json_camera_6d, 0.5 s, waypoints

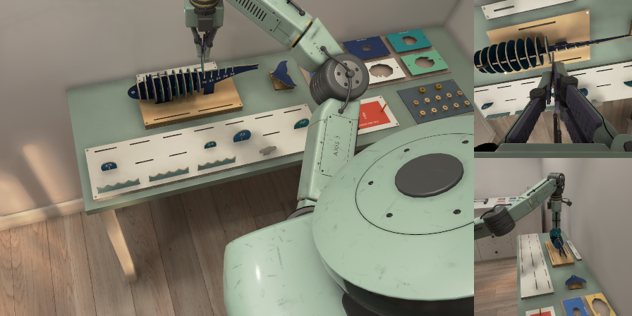R -84 -265 1063, -8 52 85, 99 -6 14, 2. Base. Camera 971, 9 -52 -85
{"arm": {"position": [-0.084, -0.265, 1.063], "rotation": [-0.127, -0.849, 0.513, 0.988, -0.064, 0.138], "gripper": 0.002}, "base": [0.000, 0.000, 0.000]}

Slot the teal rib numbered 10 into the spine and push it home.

{"arm": {"position": [-0.080, -0.273, 1.090], "rotation": [-0.306, -0.826, 0.472, 0.948, -0.222, 0.226], "gripper": 0.000}, "base": [0.000, 0.000, 0.000]}
